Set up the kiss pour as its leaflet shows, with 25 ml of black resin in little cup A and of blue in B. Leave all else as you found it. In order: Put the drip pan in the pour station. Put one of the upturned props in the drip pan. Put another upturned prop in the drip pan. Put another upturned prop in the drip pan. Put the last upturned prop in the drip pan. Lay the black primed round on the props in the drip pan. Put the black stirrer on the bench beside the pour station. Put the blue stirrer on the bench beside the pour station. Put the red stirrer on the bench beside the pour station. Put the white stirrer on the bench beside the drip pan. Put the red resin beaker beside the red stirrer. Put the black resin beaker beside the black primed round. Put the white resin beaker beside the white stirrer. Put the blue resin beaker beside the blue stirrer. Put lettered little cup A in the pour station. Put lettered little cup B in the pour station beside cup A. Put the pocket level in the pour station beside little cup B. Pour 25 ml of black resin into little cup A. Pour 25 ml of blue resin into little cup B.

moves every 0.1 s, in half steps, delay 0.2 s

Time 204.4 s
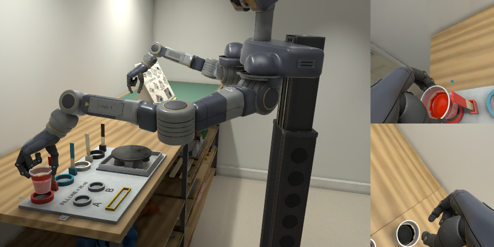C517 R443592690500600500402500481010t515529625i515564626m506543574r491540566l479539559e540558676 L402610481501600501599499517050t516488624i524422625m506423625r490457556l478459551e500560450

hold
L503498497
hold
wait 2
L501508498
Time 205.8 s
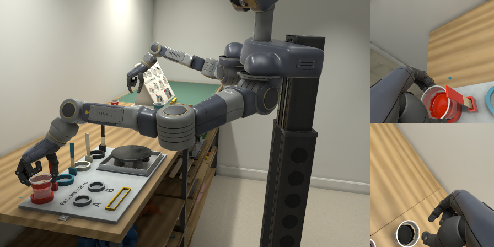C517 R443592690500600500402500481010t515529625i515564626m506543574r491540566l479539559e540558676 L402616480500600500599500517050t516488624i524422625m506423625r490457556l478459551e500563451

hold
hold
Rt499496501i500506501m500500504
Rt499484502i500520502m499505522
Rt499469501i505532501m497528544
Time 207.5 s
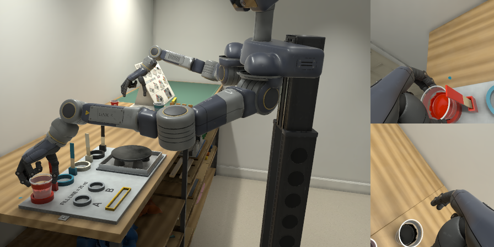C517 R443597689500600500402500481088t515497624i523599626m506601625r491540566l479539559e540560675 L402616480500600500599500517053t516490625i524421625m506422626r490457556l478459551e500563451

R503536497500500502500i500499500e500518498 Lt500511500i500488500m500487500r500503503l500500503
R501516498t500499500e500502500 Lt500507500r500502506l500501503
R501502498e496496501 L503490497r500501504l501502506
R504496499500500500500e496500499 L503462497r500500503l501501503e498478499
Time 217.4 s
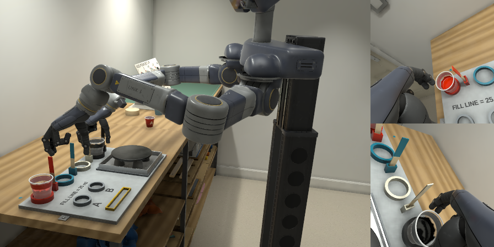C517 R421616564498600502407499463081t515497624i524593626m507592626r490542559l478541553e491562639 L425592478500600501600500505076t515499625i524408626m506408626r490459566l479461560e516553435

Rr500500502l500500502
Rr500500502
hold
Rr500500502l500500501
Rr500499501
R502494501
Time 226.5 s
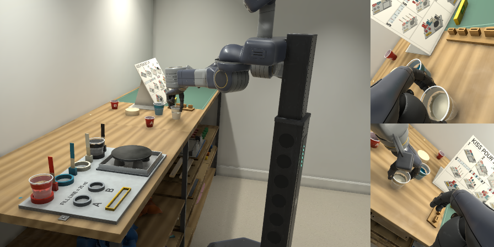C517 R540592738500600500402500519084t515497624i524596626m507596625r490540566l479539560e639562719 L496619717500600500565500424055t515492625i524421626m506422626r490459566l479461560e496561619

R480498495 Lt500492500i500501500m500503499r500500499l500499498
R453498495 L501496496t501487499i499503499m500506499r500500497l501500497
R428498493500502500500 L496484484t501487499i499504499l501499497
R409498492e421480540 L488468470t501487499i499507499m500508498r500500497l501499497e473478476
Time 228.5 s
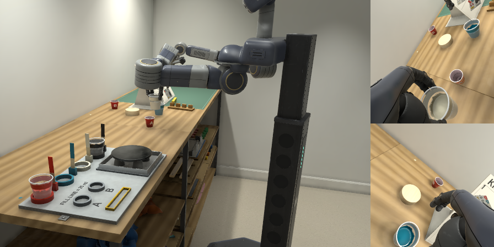C517 R471592734500600500403500523084t515497624i524596626m507596625r490540566l479539560e574552728 L471588644500600500565500424050t515490624i523424625m506424625r490458556l478458551e474547549

L465476400
L465476400
L465476400e550514421
L465478400e552512429
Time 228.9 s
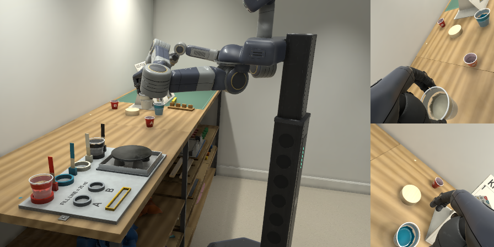C517 R471591734500600500403500522084t515497624i524596626m507596625r490540566l479539560e574552728 L463581622500600500565500424050t515490624i523424625m506424625r490458556l478458551e482549527

L463480400e553514439
L463482400e551518448
L461484401e547516457
L460490399t499489499m500507498r499499499e541518467
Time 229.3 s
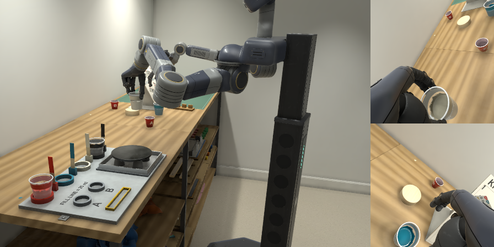C517 R471591734500600500403500523084t515497624i524596626m507596625r490540566l479539560e574552728 L454577600500600501565500424050t515490624i523424625m506424625r490458556l478458551e494553511

L459490401e540518469
L459494401e530516480
L459496401e527512483
L459502401e520512489
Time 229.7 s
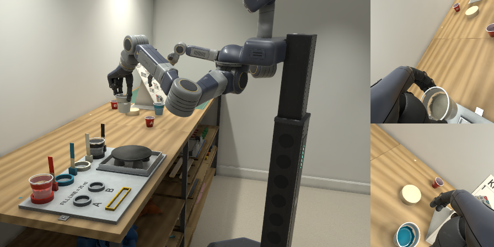C517 R471591734500600500403500523084t515497624i524596626m507596625r490540566l479539560e574552728 L445575578500600501565500424050t514490624i523424625m506424625r490457556l478458551e504557503

L455508402499502502500e515510492
L453516404e509508496
L454528408e499512502
L452538415e493512506
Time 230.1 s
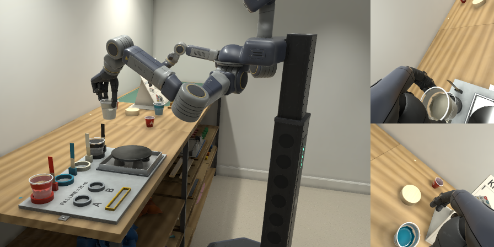C517 R471591733500600500403500523084t515497624i524596626m507596625r490540566l479539560e574552728 L434577553500600500565501424050t514490624i523424625m506425625r490457556l478458551e510560500

L453554427e488516509
L454568439e485524514
L457582461e482532519
L465592482e483538521
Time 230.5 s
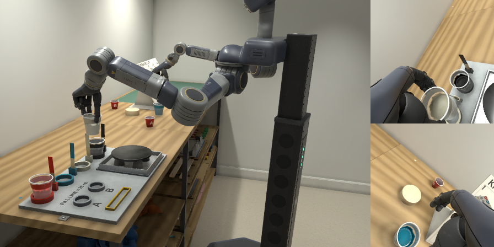C517 R471591733500600500403500523084t515497624i524596626m507596625r490540566l479539560e574552728 L423589537500600500565500424050t514490624i523424625m506425625r490457556l478458551e508564502

L475588498t501488500i500504500e486534518
L482572509
R504498501 L492542510
L501514506
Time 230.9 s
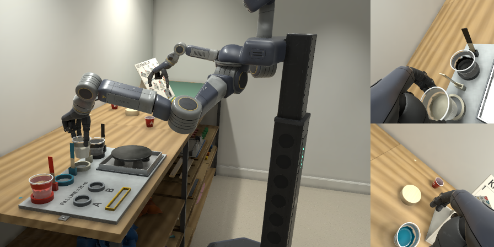C517 R471592733500600500403500523084t515497624i524596626m507596625r490540566l479539560e574552728 L416606535500600500565500424050t514490624i524424625m506425625r490457556l478458551e506570505

L502498501
hold
hold
hold
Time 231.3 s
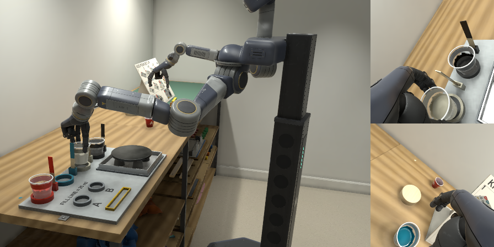C517 R471591733500600500403500523084t515497624i524596626m507596625r490540566l479539560e575552728 L415610535499600500565500424050t515490625i524424626m506424625r490457556l478458551e505573506

L503496503
R504500501 L505496505
L505496505
hold
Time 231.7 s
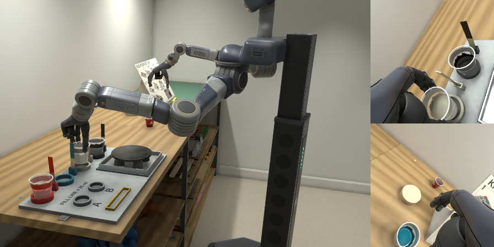C517 R471592733500600500403500523084t515497624i524596626m507596625r490540566l479539560e575552728 L415610536499600500565500424050t515490625i524424626m506424625r490457556l478458551e505573506

hold
L499504502501500498500
L497512503503502495500
L499516502
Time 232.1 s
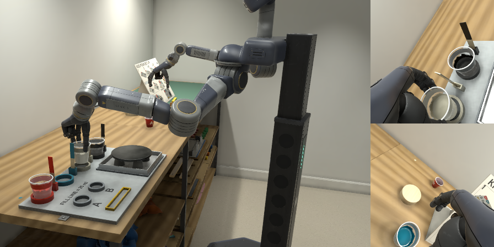C517 R471592734500600500403500523084t515497624i524596626m507596625r490540566l479539560e575552728 L415610536500600500565500424050t515490625i524424626m506424625r490457556l478458551e506573506

L500518502501500498500
L502520501
L502518501
L502510500
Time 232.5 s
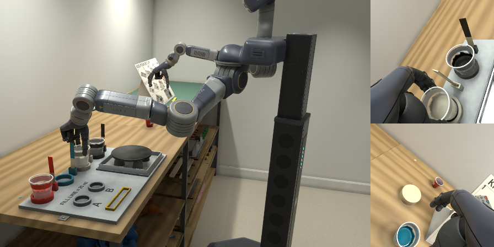C517 R471592734500600500403500523084t515497624i524596626m507596625r490540566l479539560e575552728 L415614537503600502564500423050t515490625i524424626m506424625r490457556l478458551e504574508

Lt502488499i500505499m499506499
L504498501
L504498501
R502502501 Lt500491499i500504499m500505499
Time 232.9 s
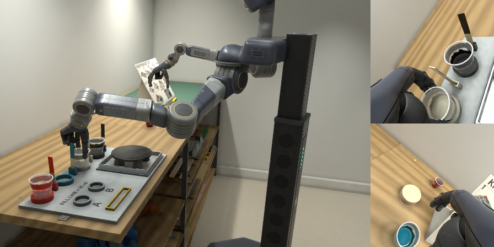C517 R471592734500600500403500523084t515497624i524596626m507596625r490540566l479539560e575552728 L415616537502600502564500423050t516490625i524424625m506424625r490457556l478458551e504575508

R502516501 Lt500497500i500501500m500502500
R502534501 Lt499501500i500499500m500499500
R504548501 Lt500502500i500498500m500498500
R504554501 Lt500503500i500497500m500496500
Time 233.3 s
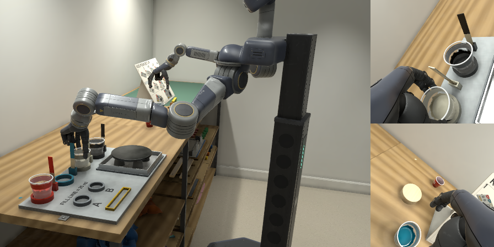C517 R471594734500600500403500523084t515497624i524596626m507596625r490540566l479539560e575553728 L415616537502600502564500423052t516490625i524423625m506424625r490457556l478458551e504575508

R502550501500502500500 Lt500504500i500496500m500496500
R502540500e501516498 Lt499511500i500486500m500486500r500502504l500502504
R504522499 Lt499508500r500501504l500501503
L502492500t500503500r500502507l501502506
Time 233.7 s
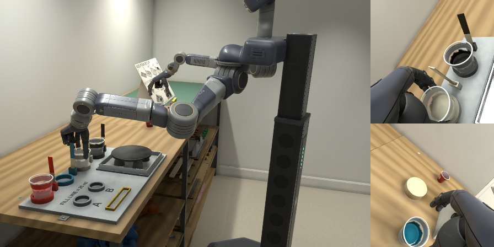C517 R471606734500600500403500523084t515497624i524596626m507596625r490540566l479539560e575560728 L415616537503600502564500423063t516496625i524417626m506418625r490458556l478459551e504576508

L502466501t500498500i499497500l501500503
L505434505r500500504l500500503e494468493
L510408524r500500502l500500502e493454489
R502500501 L520398547r500500502
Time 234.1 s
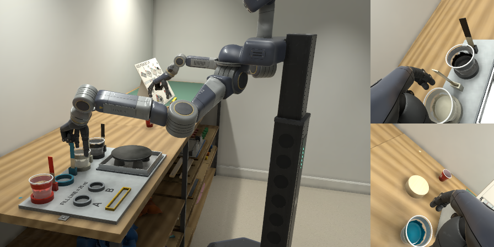C517 R471607734500600500403500523084t515497624i524596626m507596625r490540566l479539560e576560728 L415612537503600502564500423076t515499625i524408625m506408625r490460563l478460557e504574508

L528406571r500500502
L535422590499500502500r500500502l501500501
L539440606e488474503
L540452612e484476508
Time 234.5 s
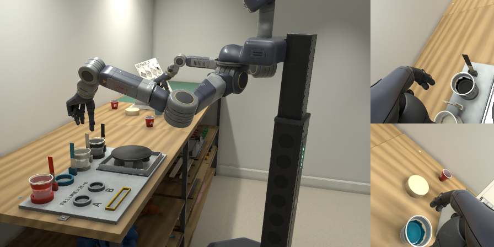C517 R471607734500600500403500523084t515497624i524596626m507596625r490540566l479539560e575560728 L419591549502600501564500423076t515499625i523408626m506408625r490459565l478460558e503566506

L543464613l500501501e475480516
L543474615500498500500e470480522
L544480617e464480530
L544484619e461480534
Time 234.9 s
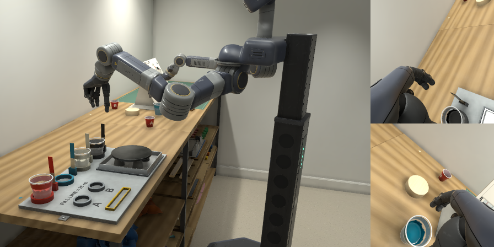C517 R471607734500600500403500523084t515497624i524596626m507596625r490540566l479539560e575560728 L428582573501600500564500424076t515499625i523408626m506408625r490459566l479461559e499561507

L544490617e455476544
L544494617e453482553
L544498619e450480564
L544502619e452476565
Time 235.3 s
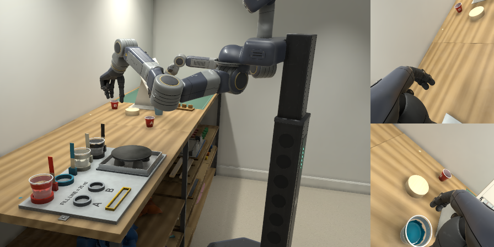C517 R471607734500600500403500523084t515497624i524596626m507596625r490540566l479539560e575560728 L437580599501600500565499424076t515499625i523408626m506408625r490460566l478461560e491556514

L544506617500500502500
L544506617
L544512617e461488590
L543516615e467484599
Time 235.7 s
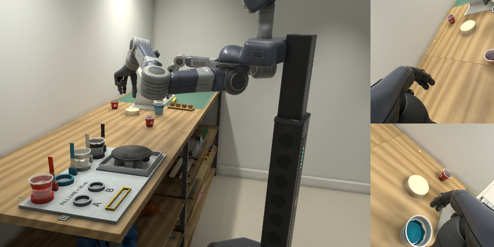C517 R471607734500600500403500523084t515497624i524596626m507596625r490540566l479539560e575560728 L447581629500600500565500424076t515499625i523408626m506408625r490459566l478461560e479550534

L543520615e474490601
L543522613500498502500e481498606
L542526611e490500608
L541530605
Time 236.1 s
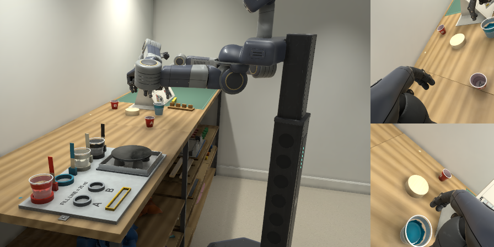C517 R471607734500600500403500523084t515497624i524596626m507596625r490540566l479539560e576560728 L456585654500600500565500424076t515499625i523408626m506408625r490459566l478461560e473548556

L532526587
L524522562
L514512532
hold
